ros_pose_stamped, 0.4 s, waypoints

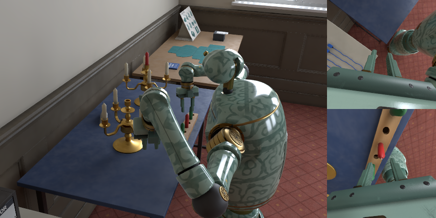R 309 -418 138, -9 15 -98, -88 -48 1, 43. L 334 351 383, 14 -41 -90, -94 -34 1, 26. Base. Camera 126 1275 985, 16 -88 -45, -98 -20 3
right_pose: {position: {x: 0.3089, y: -0.4178, z: 0.1376}, orientation: {x: -0.857, y: 0.508, z: 0.079, w: 0.041}}
right_gripper: {position: 0.0428}
left_pose: {position: {x: 0.3339, y: 0.3514, z: 0.3832}, orientation: {x: 0.798, y: -0.560, z: 0.179, w: 0.129}}
left_gripper: {position: 0.0259}
base: {forward: 0.0000, left: 0.0000, turn_left: 0.000}

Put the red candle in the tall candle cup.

right_pose: {position: {x: 0.3075, y: -0.4203, z: 0.0726}, orientation: {x: -0.857, y: 0.507, z: 0.073, w: 0.045}}
left_pose: {position: {x: 0.3342, y: 0.3515, z: 0.3828}, orientation: {x: 0.798, y: -0.560, z: 0.179, w: 0.130}}
base: {forward: -0.0001, left: -0.0001, turn_left: 0.000}
